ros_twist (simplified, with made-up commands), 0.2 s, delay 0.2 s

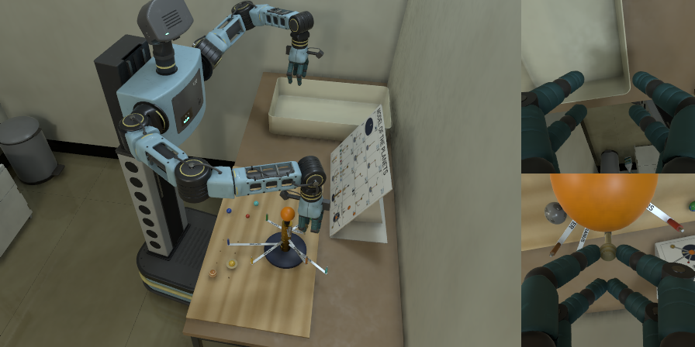R 614 -230 168, 9 0 -100, 0 100 0, 12, tips 19 -14 131, 19 14 131, -19 6 130, -19 -8 130. L 386 371 272, 0 0 -100, 0 -100 0, 43, tips 19 30 131, 19 -29 131, -19 -29 131, -19 29 131. Base. Camera 738 -1008 1175, -24 66 -71, 94 34 0

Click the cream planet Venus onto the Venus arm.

right_twist: {linear: {x: 0.001, y: 0.000, z: 0.000}, angular: {x: 0.00, y: 0.00, z: 0.00}}
right_gripper: {position: 0.000}
right_thumb: {thumb_x: 0.000, thumb_y: -0.011, thumb_z: 0.002}
right_index: {index_x: 0.000, index_y: 0.020, index_z: 0.007}
right_middle: {middle_x: 0.000, middle_y: 0.005, middle_z: 0.001}
right_ring: {ring_x: 0.000, ring_y: -0.005, ring_z: 0.003}
left_twist: {linear: {x: 0.000, y: 0.000, z: 0.000}, angular: {x: 0.00, y: 0.00, z: 0.00}}
left_gripper: {position: 0.043}
left_thumb: {thumb_x: 0.000, thumb_y: 0.000, thumb_z: 0.000}
left_index: {index_x: 0.000, index_y: 0.000, index_z: 0.000}
left_middle: {middle_x: 0.000, middle_y: 0.000, middle_z: 0.000}
left_ring: {ring_x: 0.000, ring_y: 0.000, ring_z: 0.000}
cmd_vel: {linear: {x: 0.000, y: 0.000}, angular: {z: 0.00}}
